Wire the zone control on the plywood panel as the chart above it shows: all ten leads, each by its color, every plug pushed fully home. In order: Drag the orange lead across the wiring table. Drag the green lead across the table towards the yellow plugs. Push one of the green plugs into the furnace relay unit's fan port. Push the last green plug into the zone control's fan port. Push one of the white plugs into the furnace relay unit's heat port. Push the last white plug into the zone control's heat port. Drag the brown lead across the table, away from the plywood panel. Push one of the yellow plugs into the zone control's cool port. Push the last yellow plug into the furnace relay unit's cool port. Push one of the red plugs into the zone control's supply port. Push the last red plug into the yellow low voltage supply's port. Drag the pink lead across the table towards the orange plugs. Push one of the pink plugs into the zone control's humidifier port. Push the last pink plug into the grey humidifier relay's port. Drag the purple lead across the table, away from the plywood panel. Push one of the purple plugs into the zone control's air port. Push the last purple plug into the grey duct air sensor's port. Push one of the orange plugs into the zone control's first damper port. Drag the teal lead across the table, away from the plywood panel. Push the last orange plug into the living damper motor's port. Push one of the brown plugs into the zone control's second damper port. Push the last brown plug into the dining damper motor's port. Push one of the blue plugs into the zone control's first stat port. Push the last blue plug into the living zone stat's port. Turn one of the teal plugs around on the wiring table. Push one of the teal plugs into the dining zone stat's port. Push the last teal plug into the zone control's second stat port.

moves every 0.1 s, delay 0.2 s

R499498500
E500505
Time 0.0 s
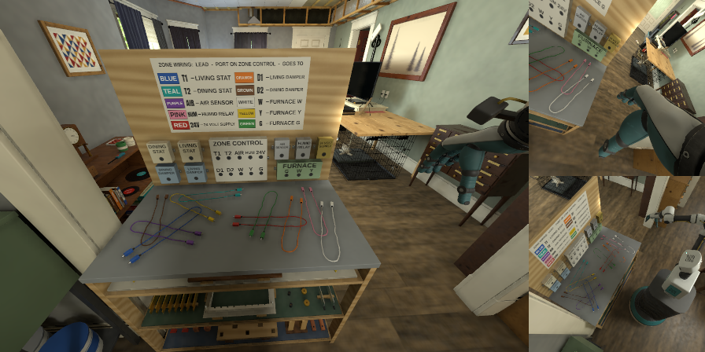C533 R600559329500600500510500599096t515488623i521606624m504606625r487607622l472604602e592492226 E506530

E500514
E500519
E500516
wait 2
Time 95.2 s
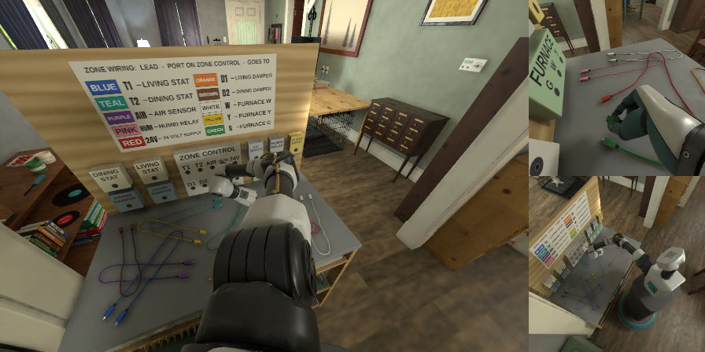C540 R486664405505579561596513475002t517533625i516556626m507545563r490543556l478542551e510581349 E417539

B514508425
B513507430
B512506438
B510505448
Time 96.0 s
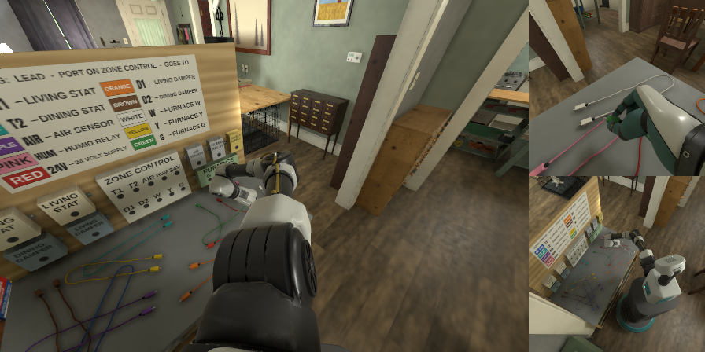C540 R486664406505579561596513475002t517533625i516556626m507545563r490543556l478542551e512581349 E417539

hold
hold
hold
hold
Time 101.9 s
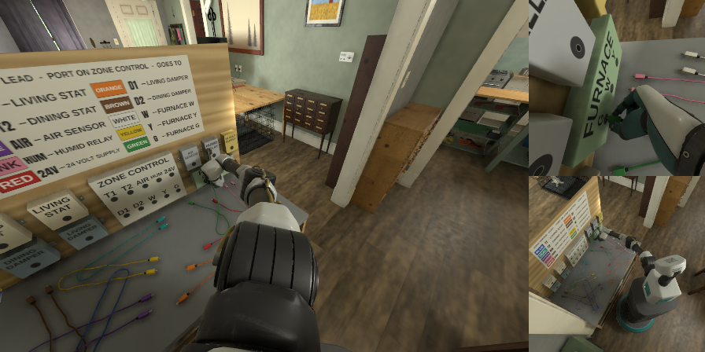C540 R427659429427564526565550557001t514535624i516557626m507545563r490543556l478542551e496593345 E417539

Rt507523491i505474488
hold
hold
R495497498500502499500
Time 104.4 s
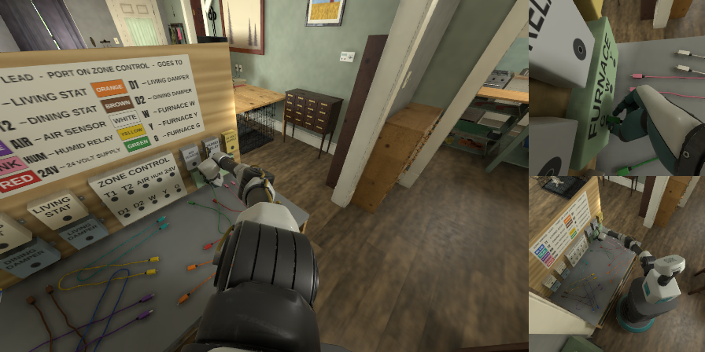C540 R429658429431565531570550552008t515530624i516561626m507545563r490543556l478542551e496592345 E417539

R523480498t500501500m500499507l500499503
R517482491500500501500i500499500m500500503r500501503l500500503
R509484480496501500500m500500502r500500502l500500502
R503487471492502499500m499500502r500500502
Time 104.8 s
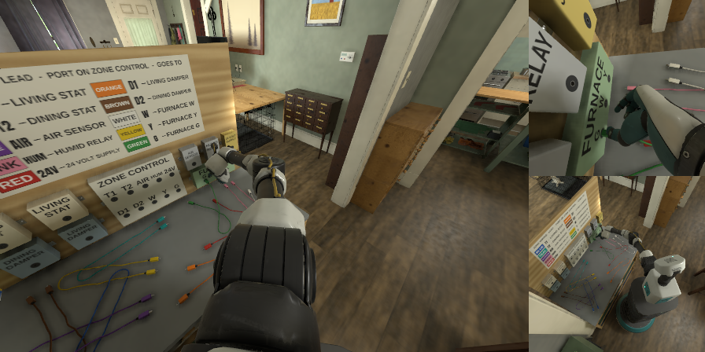C540 R437652431431564534570549552018t515523624i515570626m507543571r490540563l478540557e505584348 E417539

R494486465488506499500
R489484465485510501500m500500502r500499501l501500501
R486484468484513503500m500501502
R486486473484514505500l500499501
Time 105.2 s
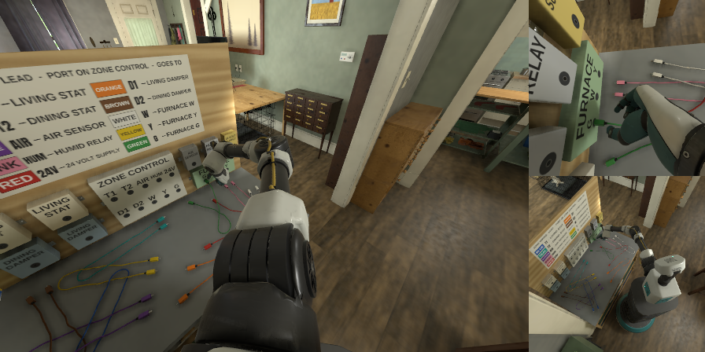C540 R437648421432567530572554543017t515524624i515570625m506543573r490541565l478540559e508570351 E417539

R487490476485514506500
R488493478485514507500
R489495479486514508500
R488496479486514508500
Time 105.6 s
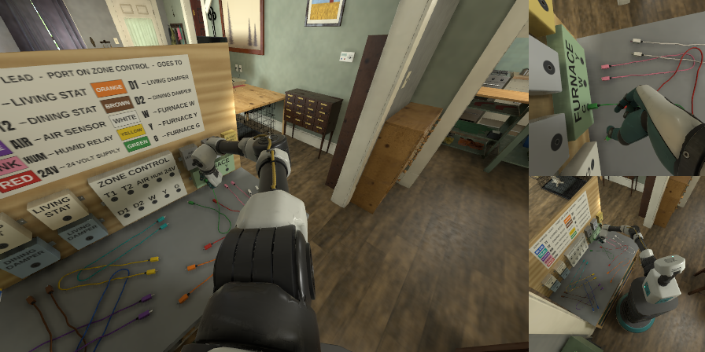C540 R432644411433569529574565517017t515524624i515570625m506543574r490540566l478539560e507569352 E417539

R488496478485514507500
R487497478485514507500
R487497479485514507500
R487498479486514507500
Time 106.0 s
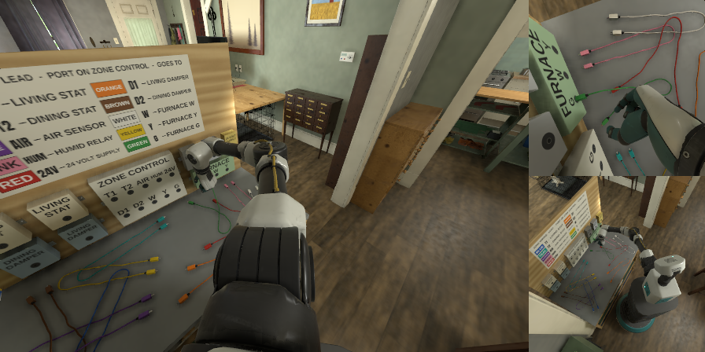C540 R427643404432568528568573490017t515524624i515570625m506543574r490540566l478539560e506574351 E417539

R486498479485514507500
R486499480485514506500
R485499480485513506500
R485499480485513506500
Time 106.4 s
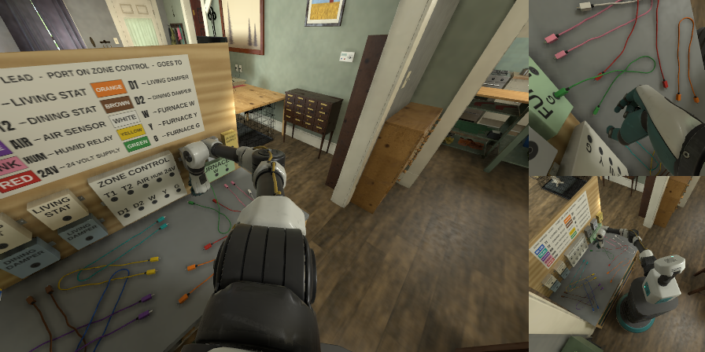C540 R422643396431567528557574464017t515524624i515570625m506543574r490540566l478539560e505579350 E417539

R484499480484514506500
R484500480484514505500
R483500480484513505500
R482499480484513505500
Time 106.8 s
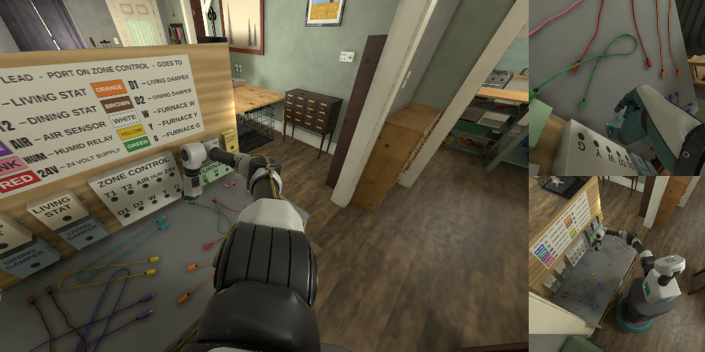C540 R416643389431567527543568440017t515524624i515570625m506543574r490540566l478539560e501585348 E417539

R482499481484513504500
R481498481484513504500
R481499481484513504500
R482498482485513504500
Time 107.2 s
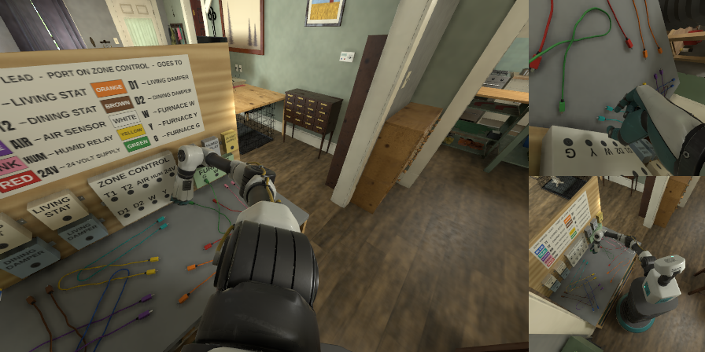C540 R409644382432569524527555421017t515524624i515570625m506543574r490540566l478539560e497590346 E417539

R484498484486512503500
R486497487488509502500
R492498491493505502500
R497498495497502501500
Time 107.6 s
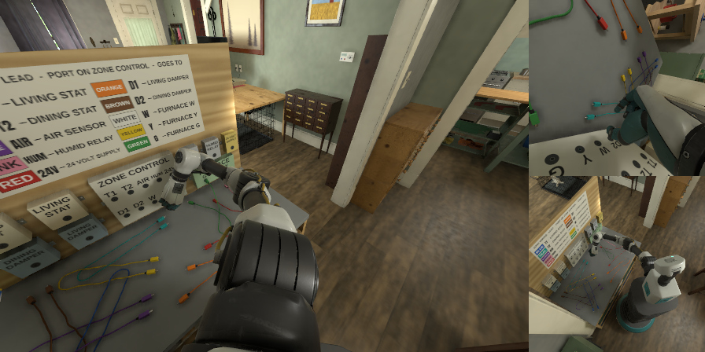C540 R402643376432571522511539408017t515524624i515570625m506543574r490540566l478539560e492595343 E417539

hold
hold
hold
hold
B500500499
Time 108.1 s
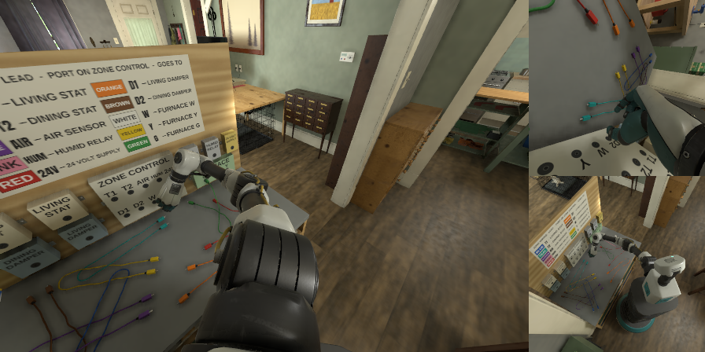C540 R401643375432571520508534406017t515524624i515570625m506543574r490540566l478539560e491596342 E417539

B497496493
B492489483
B487481473
R504499502 B483476465
B480473462
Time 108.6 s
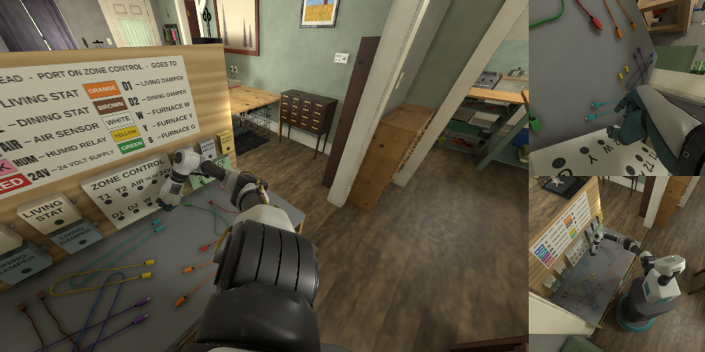C540 R401643375433571521508535407017t515524624i515570625m506543574r490540566l478539560e490596343 E417539

B481474463
B484478468
B489485476
B494492488
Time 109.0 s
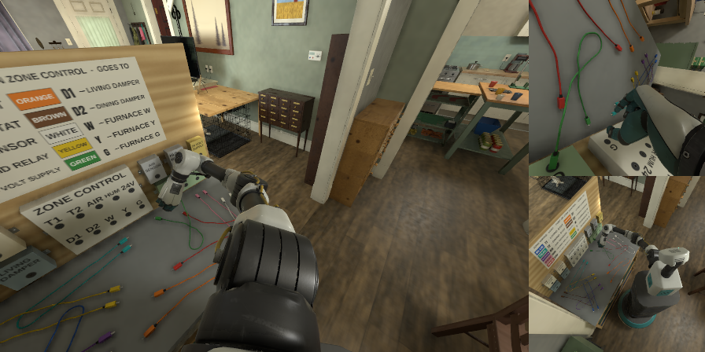C540 R400644374432571520508534406017t515524624i515570625m506543574r490540566l478539560e487596340 E417539

hold
hold
hold
hold
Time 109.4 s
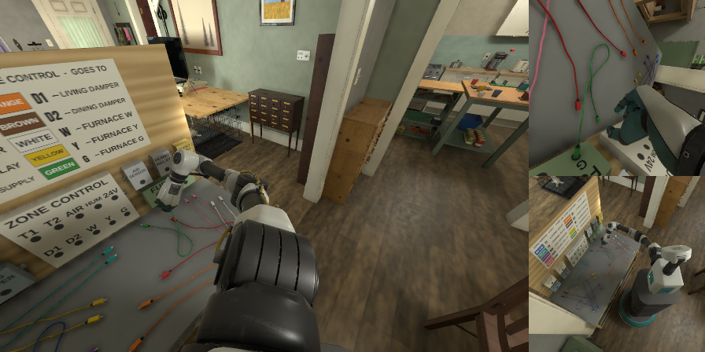C540 R400643374432571520508535407017t515524624i515570625m506543574r490540566l478539560e490596342 E417539

hold
hold
hold
hold
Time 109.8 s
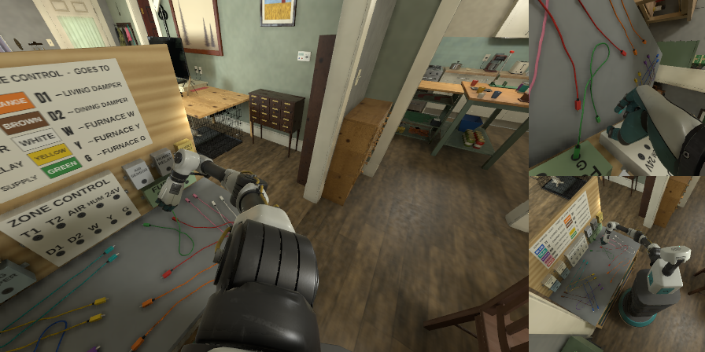C540 R401644375432571520508534406017t515524624i515570625m506543574r490540566l478539560e490596342 E417539

hold
hold
hold
Re499503501
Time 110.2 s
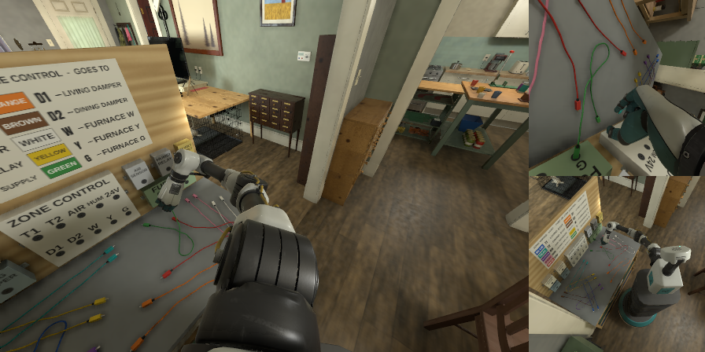C540 R401644375432571520508534406017t515524624i515570625m506543574r490540566l478539560e490596342 E417539

Re500505502
R501498498e500507503
Re500507503
R500496499e500507504
Re500509504
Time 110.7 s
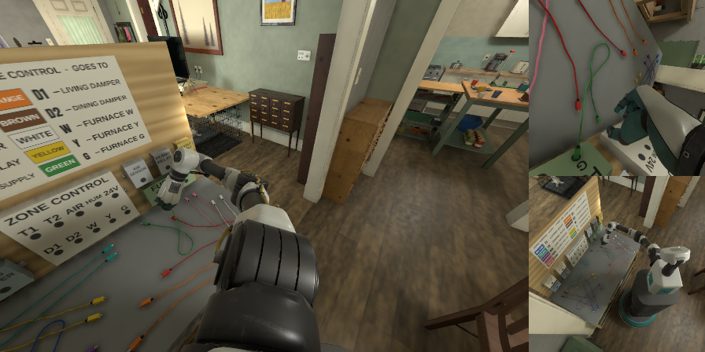C540 R401641375432571520508534406017t515524624i515570625m506543574r490540566l478539560e491595343 E417539

Re501510505
Re501511505
Re502511505
Re501511506
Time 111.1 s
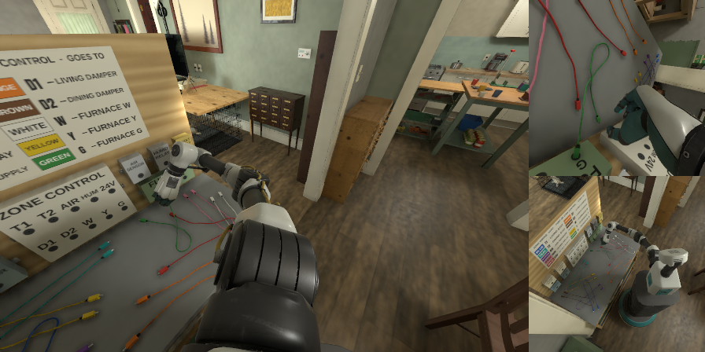C540 R401635375432571521508535406017t515524624i515570625m506543574r490540566l478539560e493592344 E417539

Re501512506
Re501512506
Re501512506
Re500512505
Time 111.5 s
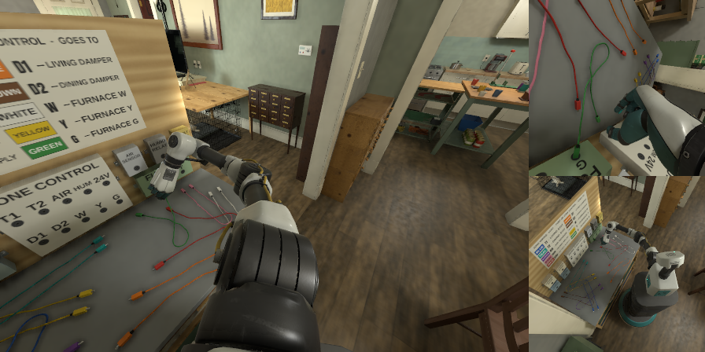C540 R403627374432571521508535406017t515524624i515570625m506543574r490540566l478539560e495588346 E417539

Re500512505
Re500511505
R501497499e500510505
Re500510505
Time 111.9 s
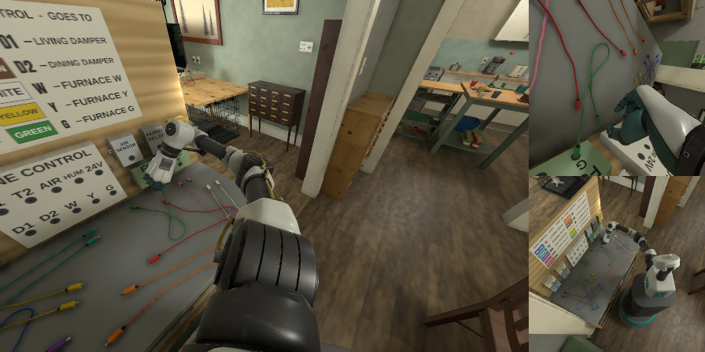C540 R406617374433571520508534406017t515524624i515570625m506543574r490540566l478539560e498583348 E417539

Re500511505
Re500511505
Re499511504
R501498498e499510504
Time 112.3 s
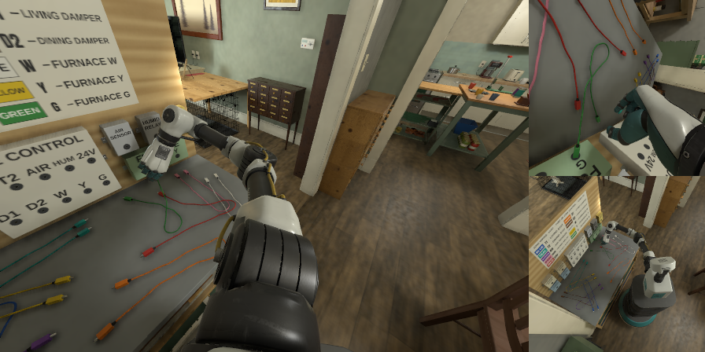C540 R409608374433571521508535406017t515524624i515570625m506543574r490540566l478539560e502578350 E417539

Re499509504
R501499498e500509504
Re499507503
R501499499e500506502
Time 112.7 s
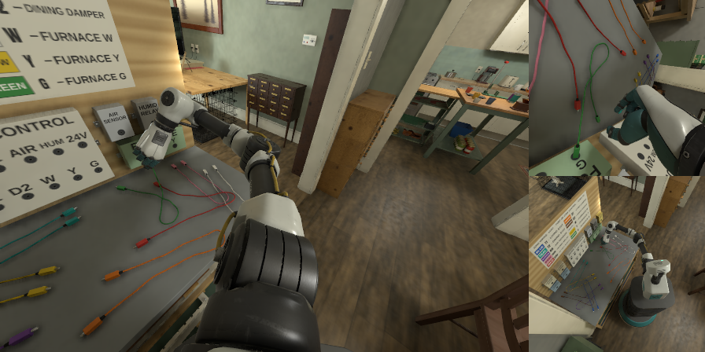C541 R413598373433571521508534406017t515524624i515570625m506543574r490540566l478539560e506571351 E417539

Re500503502
hold
Re501499501
R501499498
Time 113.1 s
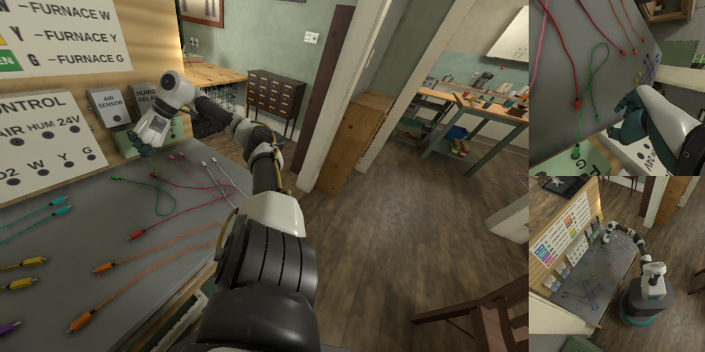C541 R417590373433571521508534406017t515524624i515570625m506543574r490540566l478539560e511564352 E417539

hold
Re499503500
hold
hold
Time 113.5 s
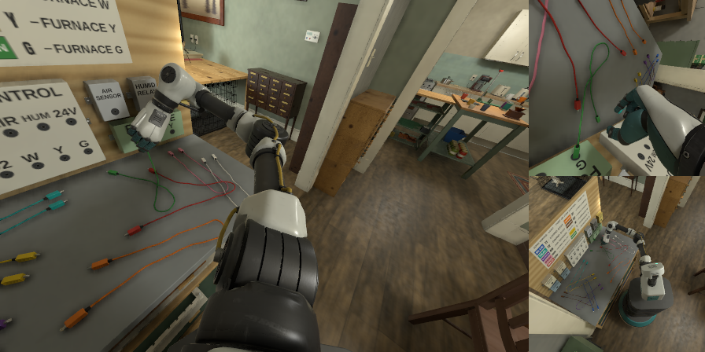C541 R419587373433571521508534406017t515524624i515570625m506543574r490540566l478539560e513561352 E417539

hold
hold
R497502497498501501500e491520499
R492505495495502503500
R488506491490505503500
